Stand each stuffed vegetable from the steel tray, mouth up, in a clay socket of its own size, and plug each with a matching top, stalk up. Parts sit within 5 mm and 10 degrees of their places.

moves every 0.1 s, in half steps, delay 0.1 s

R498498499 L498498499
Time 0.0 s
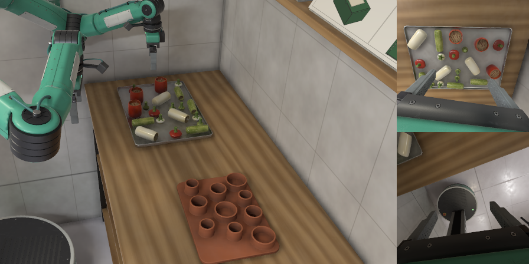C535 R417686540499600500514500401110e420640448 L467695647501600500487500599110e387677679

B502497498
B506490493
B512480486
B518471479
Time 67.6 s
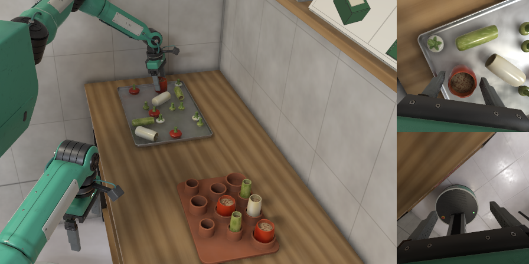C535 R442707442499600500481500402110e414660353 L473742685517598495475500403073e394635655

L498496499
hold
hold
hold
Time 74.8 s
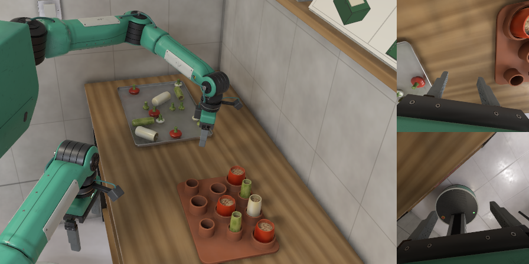C535 R442707441499600500481500402110e414660353 L510726570482598501495500400058e450652629

L401514600500480529497
L402514599499480531500
L402514599499478531500
L403514597498478529500
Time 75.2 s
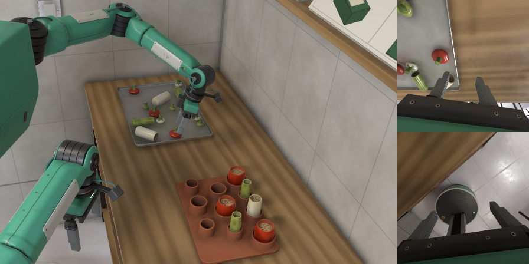C535 R442707442499600500481500402110e414660353 L489730592462592496511500401055e434650641

L405512595496480528495
L406510594494480527500
L412510588495480526500
L428508570496484521500
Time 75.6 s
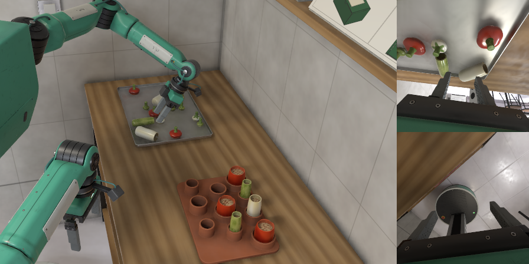C535 R442707442499600500481500402110e414660353 L470733613445582485526500403050e420646648

L447504552496488517500
L474500526
L491498506
L497498498
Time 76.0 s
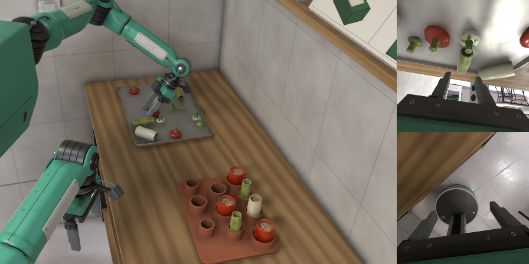C535 R442707442499600500481500402110e414660353 L463734620440578480531500405050e416645650

hold
L498500499
L498516499
L498532499
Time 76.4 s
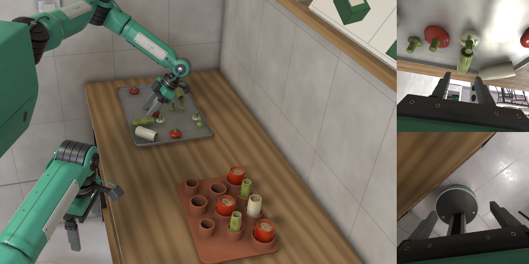C535 R442707442499600500481500402110e414660353 L463736620440578480531500405050e417646649

L498544499
L498548499e527514489
L497542498
L498526499
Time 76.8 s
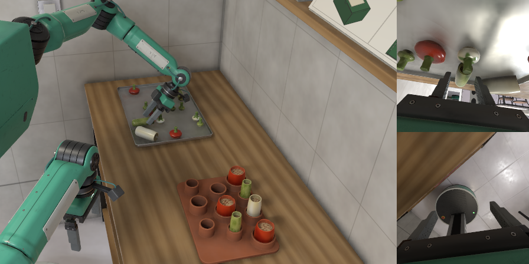C535 R442707442499600500481500402110e414660353 L463745620440578480531500405050e421648648

L496512499
L498504499
hold
hold
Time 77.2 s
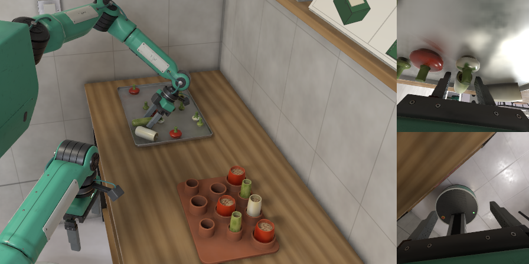C535 R442707442499600500481500402110e414660353 L463748620440578480531500405050e422649647

L498496499500500500474
hold
hold
hold
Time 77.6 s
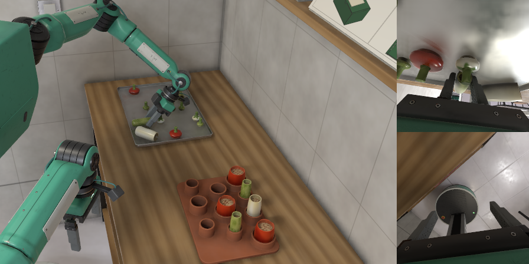C535 R442707442499600500481500402110e414660353 L463748620440578480531500405029e422649647

hold
hold
L498472499500500500495
L498444496501500498500
L504420479502498494500
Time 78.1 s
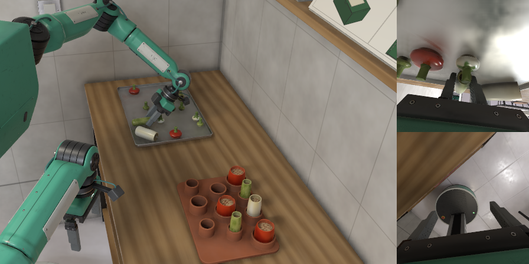C535 R442707442499600500481500402110e414660353 L463744620440578480531500405028e419647648

L515408455503498488500
L529428423509498479500
L539460396511496472500
L547480380513494465500
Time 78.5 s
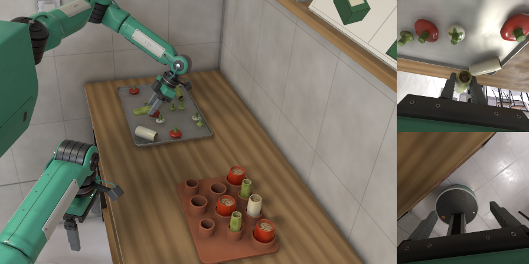C535 R442707442499600500481500402110e414660353 L468728607452586484533501406028e416643650

L548488379512494463500
L547490380512494463500
L546490382511494464500e562514471
L548490379514494464500e579516459
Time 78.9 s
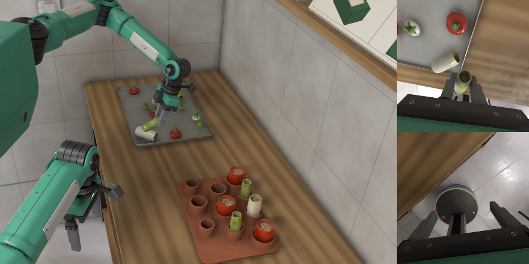C535 R442707442499600500481500402110e414660353 L479726581477597492537501407028e427646645

L548490379516496465500
L547490380516496465500
L548488379514494464500
L546486382514494464500
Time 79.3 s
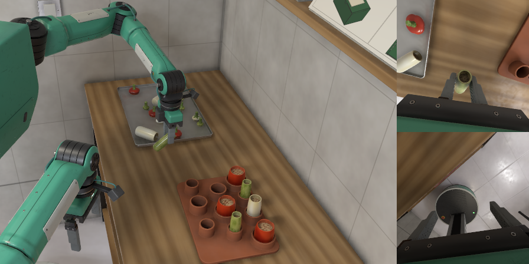C535 R442707442499600500481500402110e415660353 L490724555504600503541501409028e447652632

L546486382517494463500
L547486380518494464500
L547486380518496464500e590518370
L547484380518496464500e581510362
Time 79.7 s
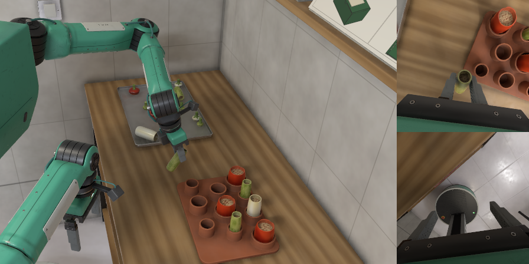C535 R442707441499600500481500402110e414660353 L501721529530594516545500411028e467657607

L546484382518494464500e569508354
L545484384517494466500
L545482384519496467500e545488343
L544482385519496467500e538450331
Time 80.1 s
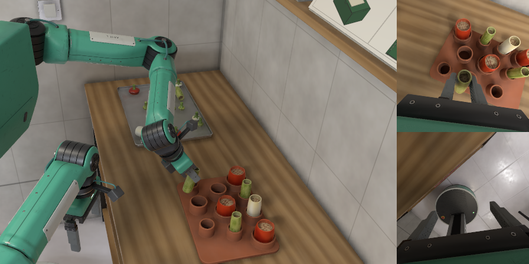C535 R442707441499600500481500402110e414660353 L511718503552580529549500413028e480657574

L541486393518496469500e525428330
L529504426513498477500e507460376
L515522462509498487500e496504433
L507522490e496514466
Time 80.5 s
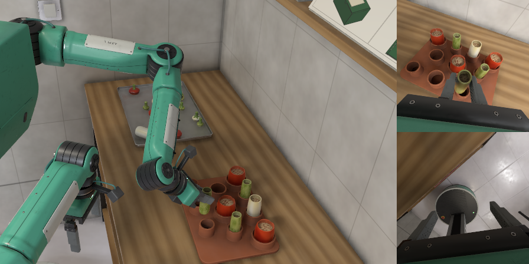C535 R442707441499600500481500402110e414660353 L519717482566564539551500414028e482649547

hold
hold
hold
L497498501
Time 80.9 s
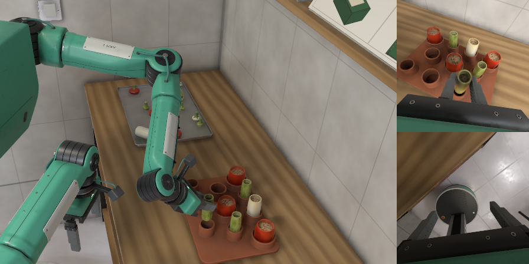C535 R442707441499600500481500402110e414660353 L519719482567563540551500414028e482649546

hold
L498500503
hold
hold
